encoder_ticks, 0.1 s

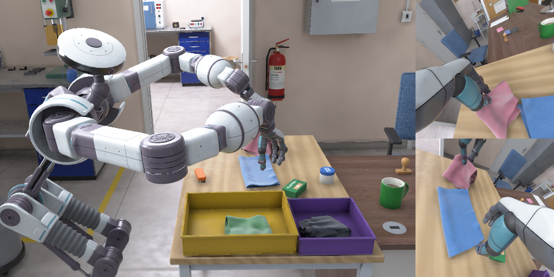R joints 131 42 -92 97 90 -59 8, 812 -83 96, -5 -6 -100, 67 74 -8, 64, tips 21 16 153, 29 100 155, 6 100 154. L joints 144 52 -108 106 62 -70 81, 834 242 118, 5 -6 -100, -95 -32 -3, 0, tips 23 -38 153, 31 -58 154, 6 -56 152. Torso joints 279. Base. Camera 621 -1490 757, -3 93 -37, 100 2 -3
3542,2530,1001,3149,3067,1379,2134,64,21,16,153,29,100,155,6,100,154,3691,2636,823,3259,2757,1250,2971,0,23,-38,153,31,-58,154,6,-56,152,279,0,0,2048

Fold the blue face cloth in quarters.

3552,2536,993,3175,3018,1377,2237,64,22,16,153,29,100,154,6,99,154,3686,2645,830,3252,2772,1284,2927,0,25,-68,143,29,-43,146,7,-51,149,279,0,0,2048
